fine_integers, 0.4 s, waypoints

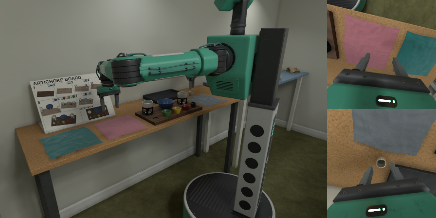R 506 -420 75, -1 0 -100, -12 99 0, 52. L 561 428 140, 0 0 -100, 27 96 0, 68. Base. Camera -270 1142 523, 53 -77 -35, -83 -56 -1
50555,-42009,7534,1884,-31284,56,5218,56115,42752,13971,4208,31129,-11,6828,0,0,0

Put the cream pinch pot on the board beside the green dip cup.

50576,-42058,3428,1882,-31283,51,4616,56124,42741,13971,4207,31126,-31,6828,-5,3,0
